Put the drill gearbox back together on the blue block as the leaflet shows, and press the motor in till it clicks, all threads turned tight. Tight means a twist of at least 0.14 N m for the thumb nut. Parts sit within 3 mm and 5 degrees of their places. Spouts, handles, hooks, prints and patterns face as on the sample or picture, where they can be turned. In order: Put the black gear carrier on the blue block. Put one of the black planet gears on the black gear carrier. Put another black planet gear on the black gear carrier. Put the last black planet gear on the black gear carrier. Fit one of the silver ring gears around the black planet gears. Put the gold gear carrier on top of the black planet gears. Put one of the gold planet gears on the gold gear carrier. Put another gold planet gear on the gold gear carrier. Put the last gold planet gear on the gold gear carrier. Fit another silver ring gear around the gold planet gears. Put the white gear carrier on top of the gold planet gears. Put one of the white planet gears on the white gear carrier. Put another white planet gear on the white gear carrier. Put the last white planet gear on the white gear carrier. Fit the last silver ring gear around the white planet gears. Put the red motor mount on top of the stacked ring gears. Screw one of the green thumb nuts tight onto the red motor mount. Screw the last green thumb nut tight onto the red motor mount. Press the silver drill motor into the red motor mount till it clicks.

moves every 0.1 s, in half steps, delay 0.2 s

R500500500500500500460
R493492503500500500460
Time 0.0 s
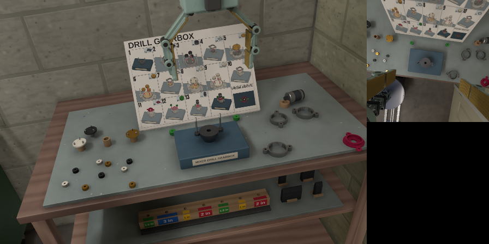C534 R512590435500600500599500516176e464423366

R485480505500500500460
R459476512500504500500
R429486521500508500460
R404502530500514500460
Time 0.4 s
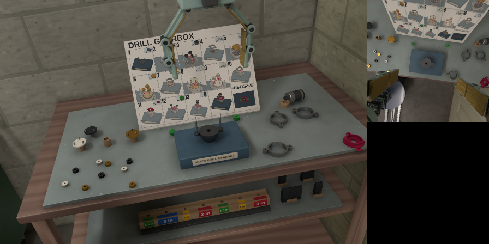C534 R509588436500600500599500515158e462422366

R391514536500522500460
R385522535500528502460
R385526537500530502460
R385526537502532502462
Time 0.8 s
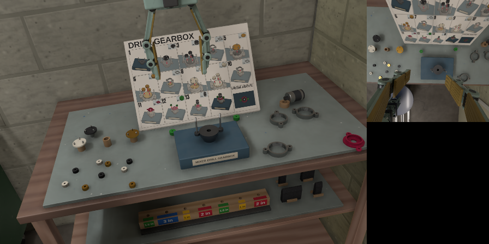C534 R488589443501600500600499502100e452419368

R383526536501532504500
R383526534501532504500
R385526537501532504500
R385526537501532504500
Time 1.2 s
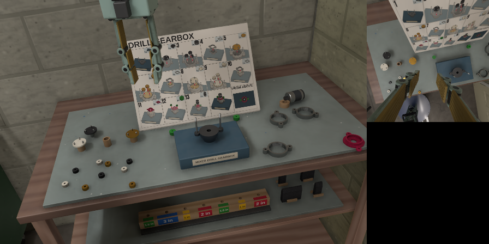C534 R463594450502600500598498478055e439421376

R385526537501532504500
R385528537501532504500
R385530537502532502500
R392542534504532503500
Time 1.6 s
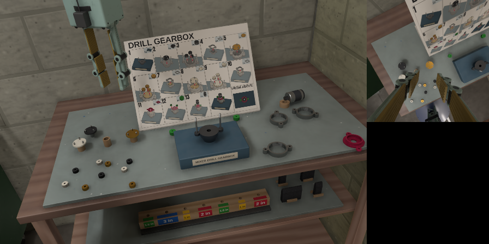C534 R438600458502600499589498455055e426424384

R398560533503532505500
R417580527501528504500
R439600521501524504500
R463602511503516505500
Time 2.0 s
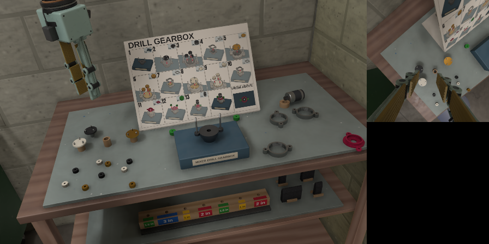C534 R416610465502600499576498435055e413430393

R483590505503508505500
R493566503504504503500
R500544502
R502522500
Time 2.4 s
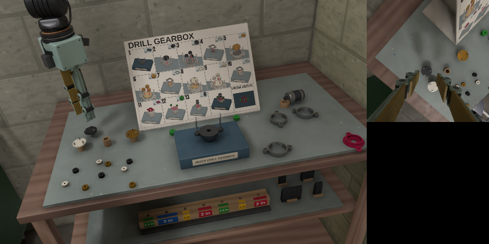C534 R408630467501600499569498428055e408443406

hold
hold
R500502500
R499512504500502500500
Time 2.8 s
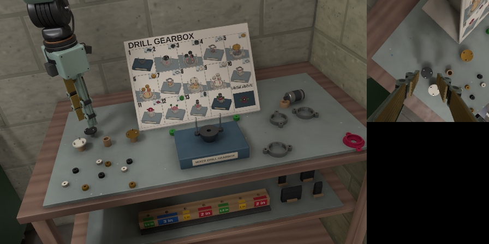C534 R409635467500600500569500427055e408447409

R498522508500506500500
R498534508
R499538504
R500534500
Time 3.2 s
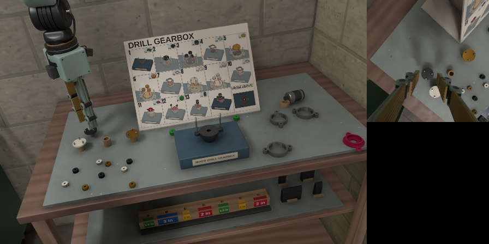C534 R408638468500600500567500426055e408449411

R500522498
R500510500
hold
R500500500
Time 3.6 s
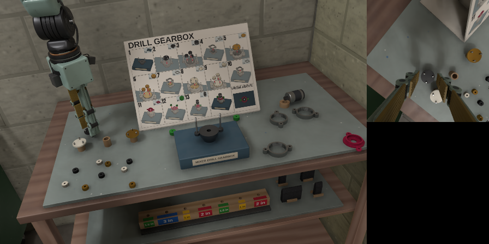C534 R408644468500600500567500426055e408454415

R500500498500500500482
hold
hold
hold
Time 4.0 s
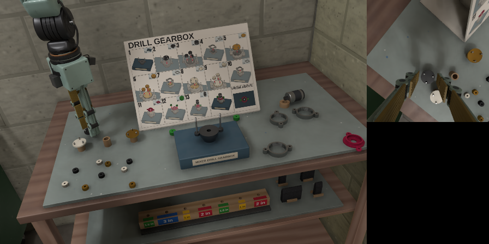C534 R408644468500600500567500426055e408454415

hold
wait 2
R500500500500500500492
hold
hold
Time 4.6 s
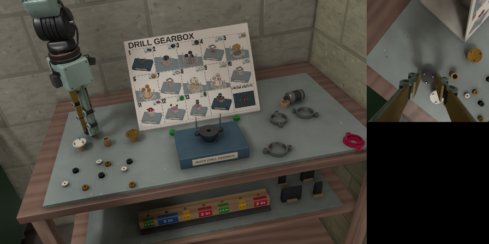C534 R408644468500600500567500426041e408454415

hold
hold
R500482500
R500462500
R504432499
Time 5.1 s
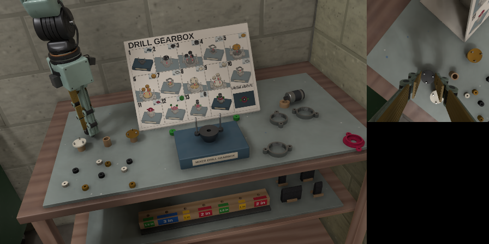C534 R408644468500600500567500426041e408454415

R515412497
R541404488498498502500
R567414480
R593438473498496502500
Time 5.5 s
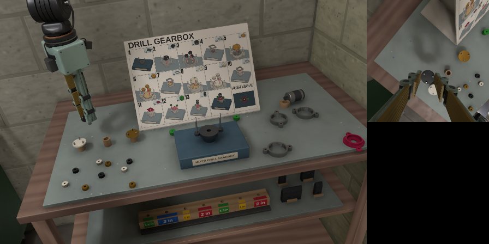C534 R411628468500600501567500426041e409445407

R608458468498496500500
R616476468498496498500
R619482466498496498500
R621484466498496498500
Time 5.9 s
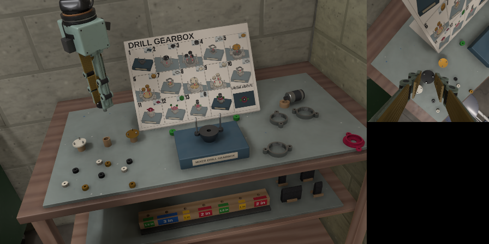C534 R431616462499600501569502428041e421434396

R621484464499496496500
R619486464499496496500
R617486466497494495500
R619486466
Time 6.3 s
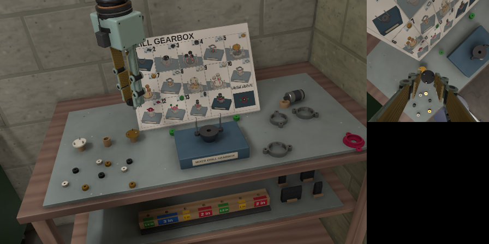C534 R456612455498600501572502430041e436431390

R619486466499496496500
R621486464499496496500
R619488466499496496500
R612498469498496498500
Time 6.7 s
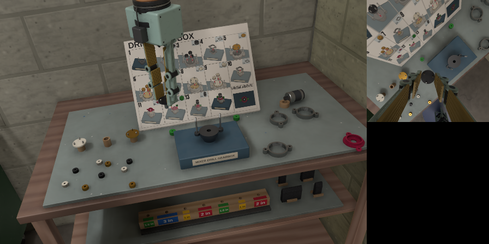C534 R478610448499600500574501432041e451430384

R599510472
R569530481
R539550489
R517566497
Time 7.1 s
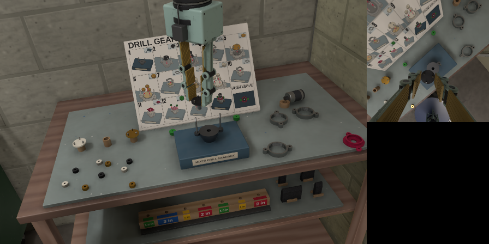C534 R503609441498600500575502434041e465432379

R504570499
R500556500
R498534500
R498512500
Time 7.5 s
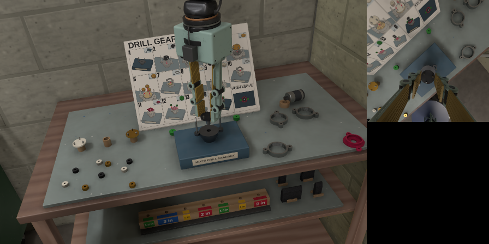C534 R507623440499600499575500434041e471440384

R498504500
R500500500
hold
hold
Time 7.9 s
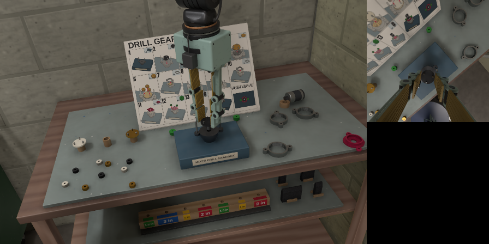C534 R507626440500600500575500434041e472442386

R500502500
R500506500
R500508500
R500508500
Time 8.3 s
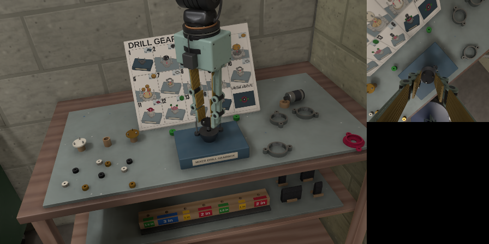C534 R507626440500600500575500434041e472442386

R500508500500500498500
R500510500
R500510500
R502508500
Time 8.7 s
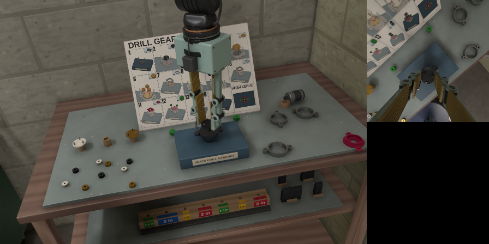C534 R507628440500600500575500434041e473443387

R500508500
R500508500
R500510500
R500510500
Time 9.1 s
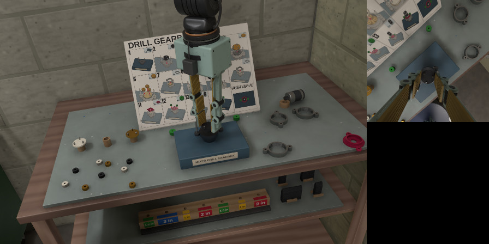C534 R507630440501600500575500434041e473445388

R500510500
R500510500
hold
hold
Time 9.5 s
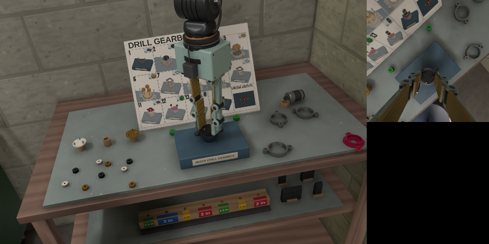C534 R507632440501600500575500434041e474446389

hold
R500500500500500500510
R500500500500500500506
hold
hold
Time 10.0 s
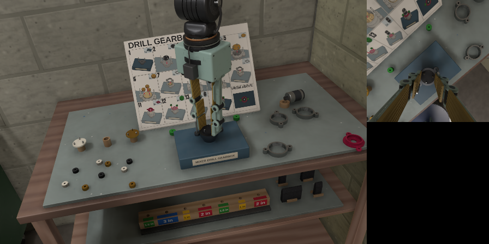C534 R507633440500600500575500434041e474447389

R500498500
R500484500
R500464500
R500440500
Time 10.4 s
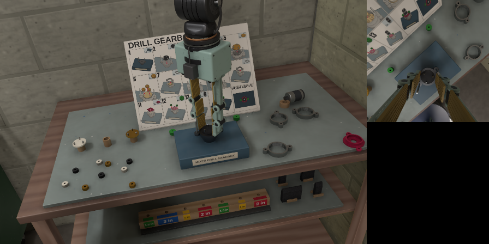C534 R507633440501600500575500434047e474447389

R498428500
R484434497
R466450497
R436472494500506502500
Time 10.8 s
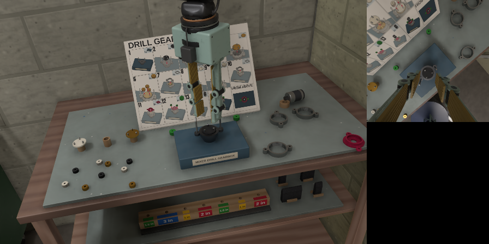C534 R506619440501600501575500434047e470439384

R409488488500510502480
R389502486498512500500
R382510487498514502500
R380516487500514502500
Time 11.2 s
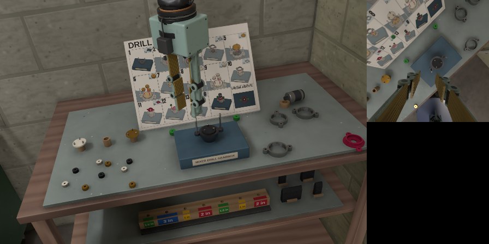C534 R491614438501600501572500431047e461432380

R383520485499514504500
R387534484499514504500
R398554488499514506500
R418578490499514506500
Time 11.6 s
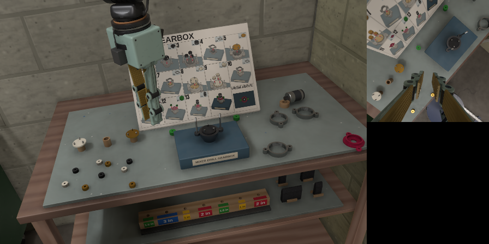C534 R465618435502600501564499423027e446428383

R440594492499512504500
R466592495499508504500
R484578497
R496554499
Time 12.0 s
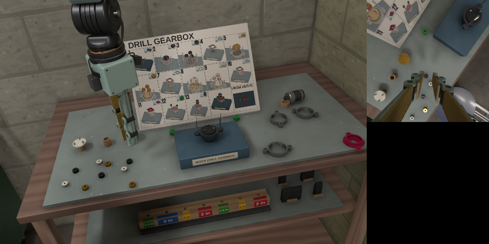C534 R449635433502600499557499418027e438436395

R500534500
hold
R500504500502500500500
R500500500
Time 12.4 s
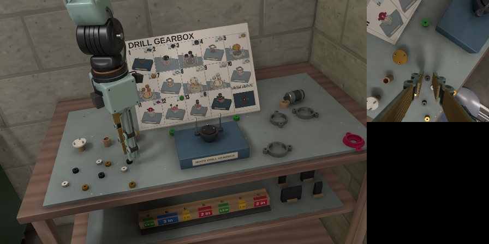C534 R448645433500600499556499417027e440446404

hold
hold
hold
R500512500
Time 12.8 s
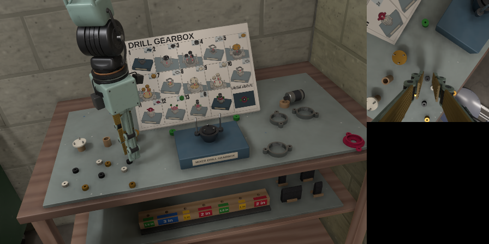C534 R448645433500600500556500417027e440446404

R500522500
R500524500
R498516500
R498510500
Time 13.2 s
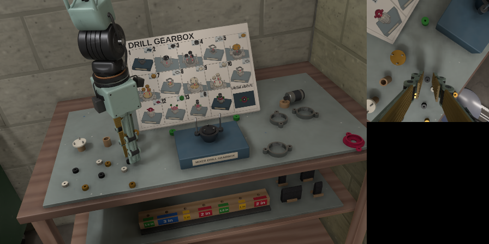C534 R448648433500600500556500417027e441448406

R500506500
hold
hold
R500500500500500500482
hold
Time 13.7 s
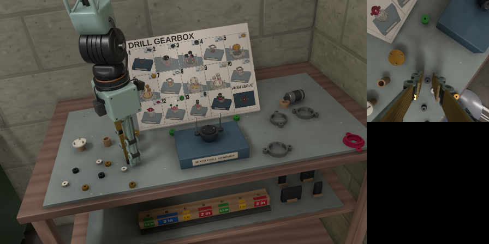C534 R448650433500600500556500417027e441451407

hold
hold
hold
R500500500500500500493
